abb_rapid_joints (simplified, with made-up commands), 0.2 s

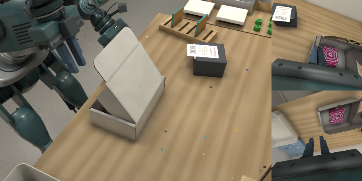R joints 141 41 -109 110 -66 84 60, 423 -153 276, 32 2 -95, -7 100 0, 20. L joints 113 30 -106 134 55 -91 115, 438 93 143, 76 8 -64, 13 -99 4, 2. Torso joints 295. Base. Camera 776 -486 660, -35 61 -71, 87 50 0
T_ROB_R: MoveAbsJ [141.2,41.0,-108.8,109.6,-65.8,84.3,60.0], v10, fine, tool0;
T_ROB_R: g_MoveTo 19.5;
T_ROB_L: MoveAbsJ [113.5,29.7,-105.6,133.8,54.9,-90.7,115.0], v10, fine, tool0;
T_ROB_L: g_MoveTo 2.3;
Set_torso [295.5];
Set_base [0.0,0.0,0.0];

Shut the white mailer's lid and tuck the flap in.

T_ROB_R: MoveAbsJ [140.8,30.7,-107.1,101.8,-59.2,85.8,61.3], v300, fine, tool0;
T_ROB_L: MoveAbsJ [113.5,29.8,-105.5,133.6,55.2,-90.4,114.7], v10, fine, tool0;
T_ROB_L: g_MoveTo 3.5;
Set_torso [294.3];
Set_base [0.0,-0.1,0.0];
